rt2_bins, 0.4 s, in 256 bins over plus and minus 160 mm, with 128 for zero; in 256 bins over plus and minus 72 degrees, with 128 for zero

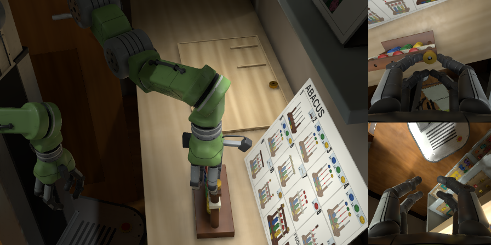R 168 -186 42, 0 0 -100, 46 89 0, 30, tips 18 -23 146, 18 23 147, -18 23 147, -18 -23 147. L 535 -163 176, 0 0 -100, 10 -100 0, 24, tips 19 20 147, 18 -20 147, -18 -7 143, -18 8 143. Base. Camera 721 -854 982, -24 71 -66, 96 29 -4

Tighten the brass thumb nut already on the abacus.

0 128 128 128 128 128 128 194 128 128 128 128 128 128 128 128 128 128 128 128 130 121 130 128 128 176 188 128 131 128 128 124 128 128 118 130 128 137 130 128 128 128
